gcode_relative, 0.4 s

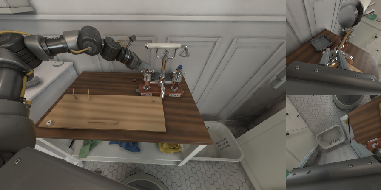R 471 -359 272, 0 0 -100, 0 100 0, 110. L 623 139 189, 52 -67 -53, -79 -61 0, 25. Base. Head 16 44. Camera 127 24 458, 69 20 -70, 28 -96 0

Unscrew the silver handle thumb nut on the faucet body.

T1 G91 G1 X0.2 Y0.4 Z0.2
T2 G91 G1 X-2.1 Y-0.2 Z0.1 A0.1 B-0.1 C34.5 S9.8
M100 (base) 0.1 0.0 -0.1
